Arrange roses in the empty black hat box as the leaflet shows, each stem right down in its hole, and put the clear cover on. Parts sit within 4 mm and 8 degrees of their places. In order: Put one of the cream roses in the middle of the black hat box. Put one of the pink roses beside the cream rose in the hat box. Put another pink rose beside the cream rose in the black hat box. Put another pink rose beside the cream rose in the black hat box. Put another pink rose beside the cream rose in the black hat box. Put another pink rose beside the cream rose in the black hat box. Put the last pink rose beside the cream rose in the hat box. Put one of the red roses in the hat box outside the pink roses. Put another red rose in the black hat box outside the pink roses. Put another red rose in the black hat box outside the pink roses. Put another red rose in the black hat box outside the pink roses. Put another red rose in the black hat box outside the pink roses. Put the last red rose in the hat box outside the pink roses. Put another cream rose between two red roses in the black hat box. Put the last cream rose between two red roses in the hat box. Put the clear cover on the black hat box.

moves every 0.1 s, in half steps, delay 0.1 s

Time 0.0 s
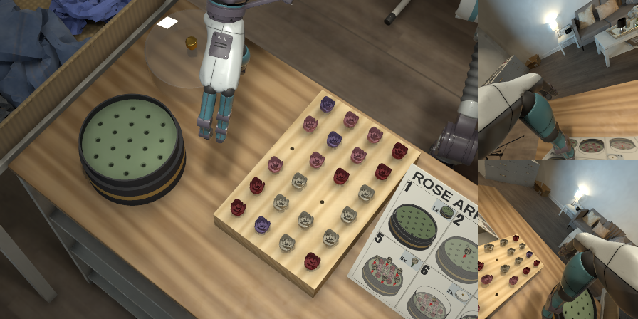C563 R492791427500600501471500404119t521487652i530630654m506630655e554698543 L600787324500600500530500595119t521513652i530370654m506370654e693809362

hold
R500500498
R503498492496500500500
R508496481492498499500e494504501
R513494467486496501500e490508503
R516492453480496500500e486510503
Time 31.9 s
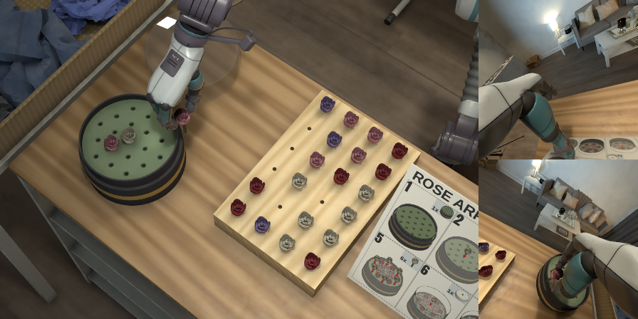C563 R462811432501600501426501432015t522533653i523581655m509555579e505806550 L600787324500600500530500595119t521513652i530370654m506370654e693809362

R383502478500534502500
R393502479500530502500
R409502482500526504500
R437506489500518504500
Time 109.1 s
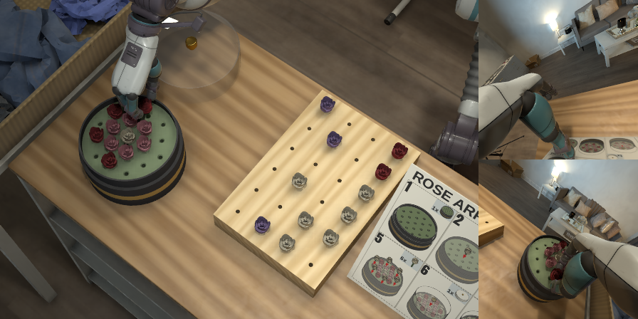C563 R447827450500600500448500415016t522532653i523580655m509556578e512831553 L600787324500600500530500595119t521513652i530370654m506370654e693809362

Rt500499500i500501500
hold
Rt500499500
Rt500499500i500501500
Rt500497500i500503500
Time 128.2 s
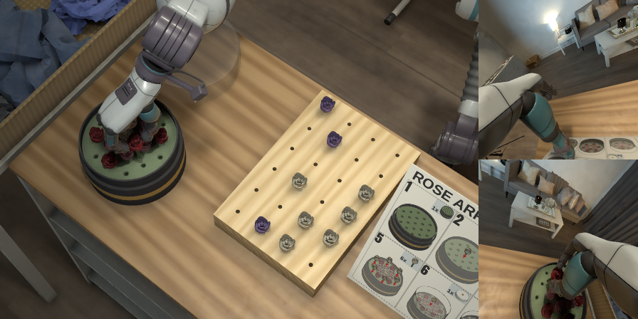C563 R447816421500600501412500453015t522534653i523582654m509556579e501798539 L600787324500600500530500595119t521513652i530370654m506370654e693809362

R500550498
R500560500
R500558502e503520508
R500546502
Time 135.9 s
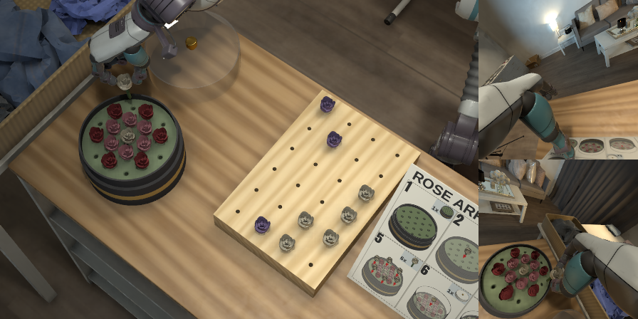C563 R439812455501600500400501498014t522535653i523583654m509555579e505816546 L600787324500600500530500595119t521513652i530370654m506370654e693809362

hold
hold
R502514500
R502528502
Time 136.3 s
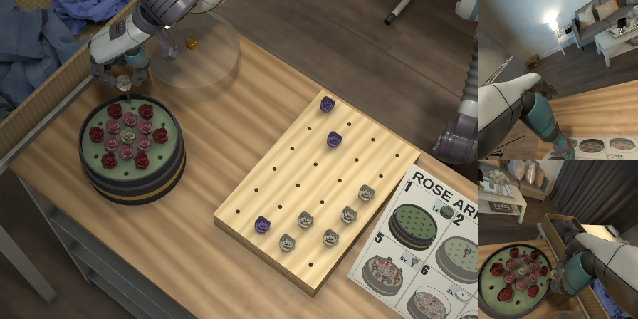C563 R439812455500600500400500498014t522535653i523583654m509555579e505817546 L600787324500600500530500595119t521513652i530370654m506370654e693809362

R502540502
R500540500500502500500
R500540498
R500540498
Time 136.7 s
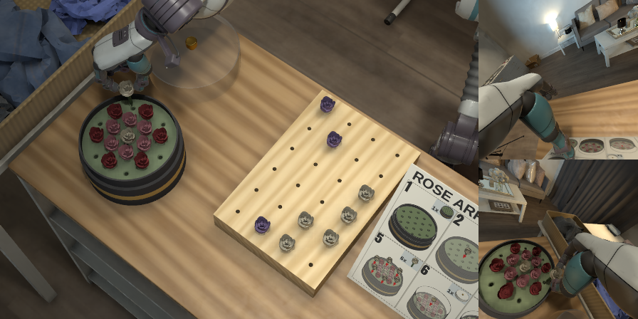C563 R439819455500600501400500498014t522535653i523583654m509555579e507822547 L600787324500600500530500595119t521513652i530370654m506370654e693809362

R500536500
R500528500
R500516500
R500508500
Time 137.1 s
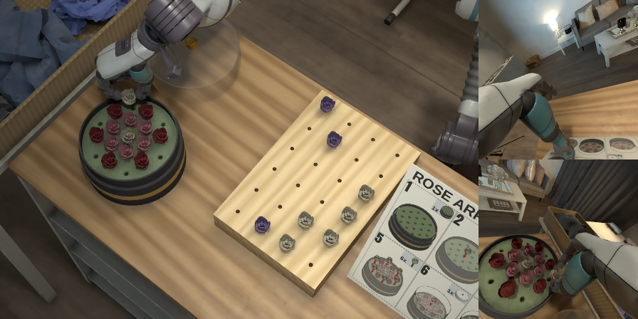C563 R439826455500600500400500498014t522535653i523583654m509555579e508825548 L600787324500600500530500595119t521513652i530370654m506370654e693809362

hold
hold
Rt501507499i501494499m500501500
R500498500t500502500i500498500m500501500
Rt500499500i500501500m500499500
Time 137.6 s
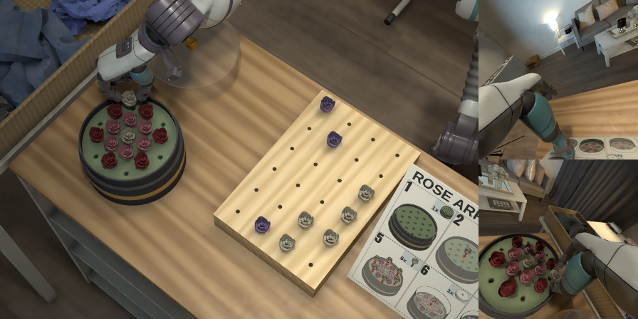C563 R439826455500600500400500498015t522535653i523584654m509556579e508825548 L600787324500600500530500595119t521513652i530370654m506370654e693809362

Rm500499500
Rt500499500
Rt500499500i500501500
Rt500497500i499503500
R500498500t500491500i499507500m500499504
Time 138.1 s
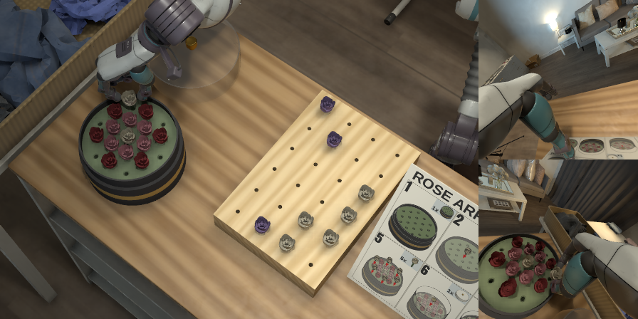C563 R439826455500600500400500498017t521533653i523585654m509555579e508825548 L600787324500600500530500595119t521513652i530370654m506370654e693809362

R507482493t500492500m500500507
R520466482500498500500m500500507
R542466459500488500500m499500508
R563480439500476500500m499500507
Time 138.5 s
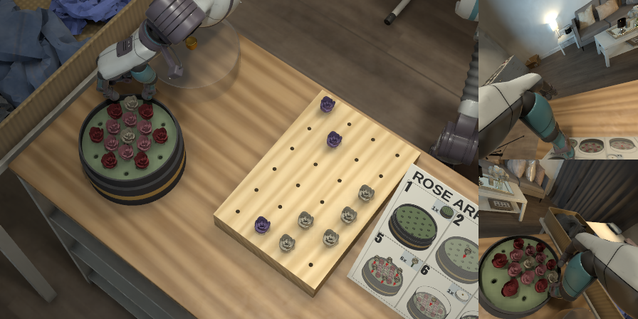C563 R442822452500600500400500497028t521525653i522592654m509554586e507822547 L600787324500600500530500595119t521513652i530370654m506370654e693809362

R574494428500466500500
R577500426500460500500m500500503e494480496
R577500424500458500500
R579500424498458498500
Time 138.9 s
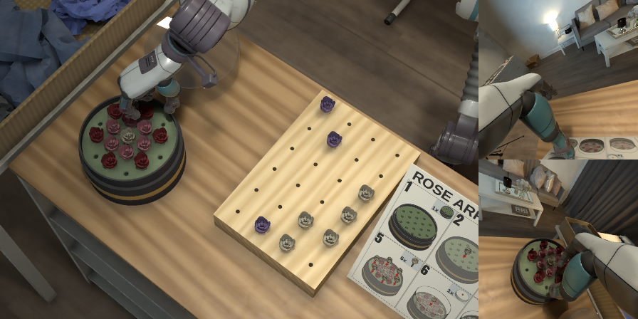C563 R456821438499600501403500474028t521524653i522592654m508554592e505817545 L600787324500600500530500595119t521513652i530370654m506370654e693808362

R579502424498458498500
R579502424498458498500
R579504424498458498500
R579504426498458498500
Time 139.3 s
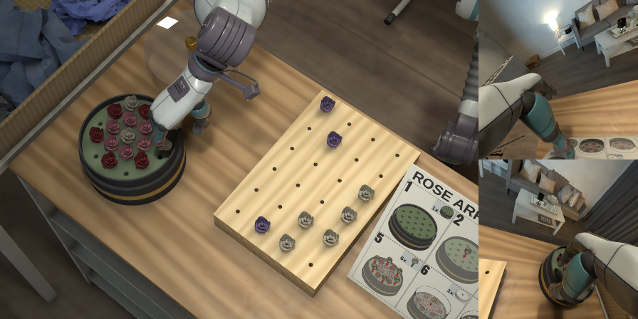C563 R472821424499600502415500448028t521524653i522592654m508554593e503810543 L600787324500600500530500595119t521513652i530370654m506370654e693809362

R577508426498458500500
R577512426496458500500
R577514426496458498500
R577516426498458498500
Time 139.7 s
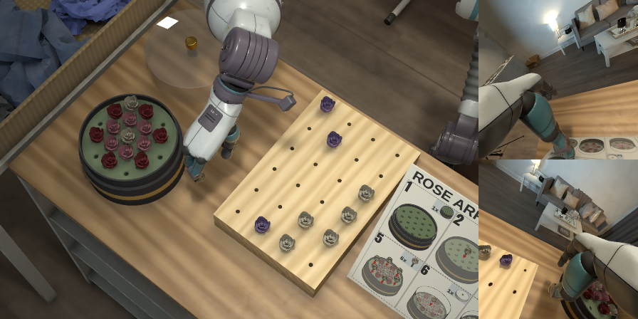C563 R487824409499600502433500426028t521524653i522592654m508554593e501798539 L600787324500600500530500595119t521513652i530370654m506370654e693809362

R575518426498458498500
R577522426496458498500e495420459
R575522426496458498500e498424452
R575524426496458498500e501422444
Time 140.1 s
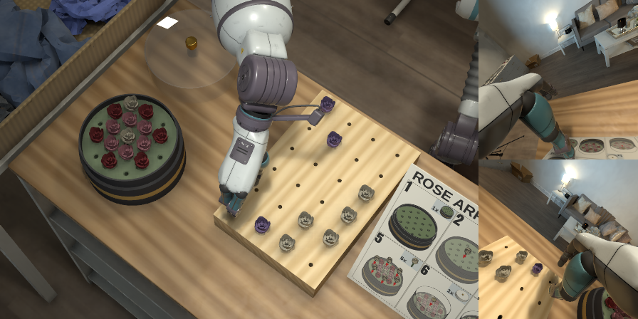C563 R503827395499600502457501410028t521524653i522592654m508554593e500779531 L600787324500600500530500595119t521513652i530370654m506370654e693809362

R570520430496460500500
R566520435498464500500
R544516458498476500500
R518512481498488498500
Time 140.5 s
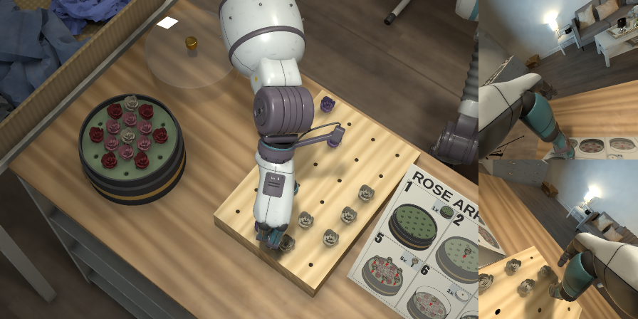C563 R516832381498600502482501402028t521524653i522592654m508554593e501765519 L600787324500600500530500595119t521513652i530370654m506370654e693809362

R500510498
hold
R500502500
hold
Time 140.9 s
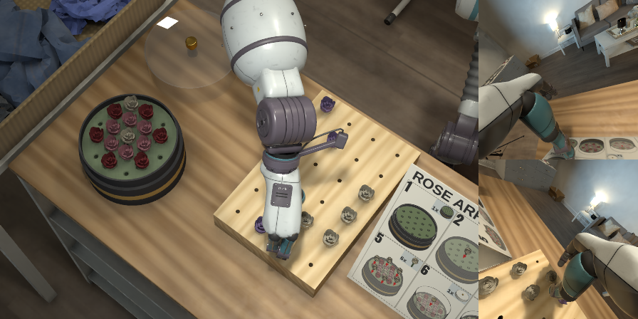C563 R517833380499600501484501401028t521524653i522592654m508554593e501766519 L600787324500600500530500595119t521513652i530370654m506370654e693809362

hold
hold
hold
R502516498t500503500i500498500
